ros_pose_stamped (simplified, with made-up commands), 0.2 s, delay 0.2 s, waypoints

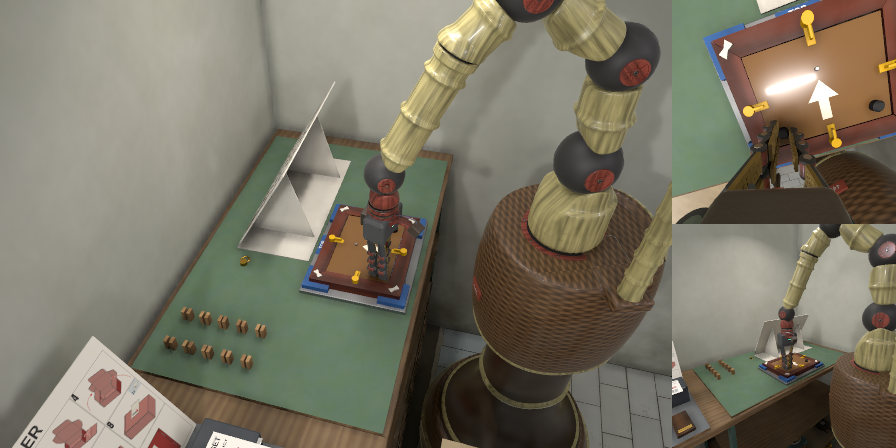R 437 -9 67, 0 0 -100, -58 -81 0, 15. Base. Camera 576 845 1035, -3 -72 -69, -100 7 -3
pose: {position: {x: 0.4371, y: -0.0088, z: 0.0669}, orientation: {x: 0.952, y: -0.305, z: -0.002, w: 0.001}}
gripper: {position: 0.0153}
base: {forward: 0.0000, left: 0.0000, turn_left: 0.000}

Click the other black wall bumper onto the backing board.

pose: {position: {x: 0.4331, y: -0.0085, z: 0.0549}, orientation: {x: 0.954, y: -0.301, z: 0.003, w: 0.001}}
gripper: {position: 0.0004}
base: {forward: 0.0000, left: -0.0001, turn_left: 0.000}
